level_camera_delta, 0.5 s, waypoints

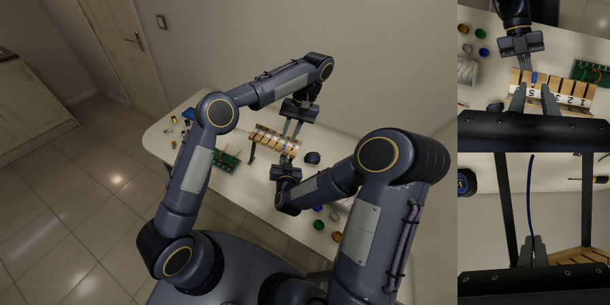R 232 560 426, 18 17 97, -98 0 18, 3. L 219 427 428, -9 98 -19, -90 0 43, 24. Camera 734, 0 78 63, 100 0 0

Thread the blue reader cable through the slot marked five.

R500513500500500500497 L500500500500500500500
